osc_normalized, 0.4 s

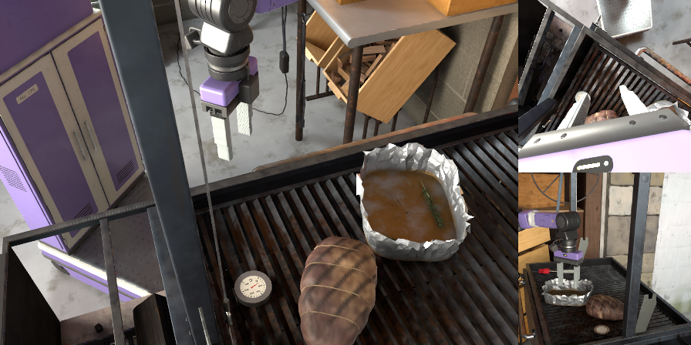R 624 -310 252, 0 0 -100, -1 100 0, 63. Camera 981 -871 827, -35 62 -70, 89 45 -4

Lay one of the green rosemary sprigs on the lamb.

[0.528, 0.213, -0.174, 0.000, 0.002, -0.004, 0.09]
